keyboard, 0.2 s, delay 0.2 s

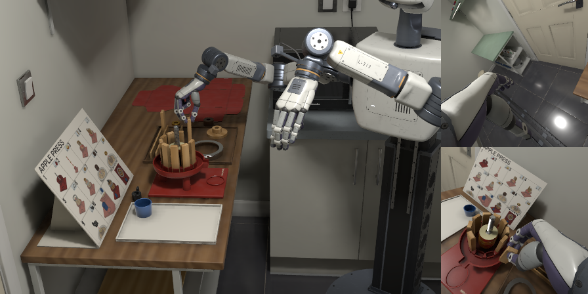R -144 850 1865, 1 97 -26, -99 -3 -15, 6, tips 15 35 124, 24 56 125, 6 56 125, -10 43 56, -22 41 51. L 139 642 1300, 0 100 0, 59 0 81, 96, tips 15 12 123, 21 -106 124, 4 -106 125, -13 -107 122, -28 -104 102. Base. Camera 1059, -2 46 89, 100 4 0

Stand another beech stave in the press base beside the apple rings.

R> d4 f4 s18 q1 x6
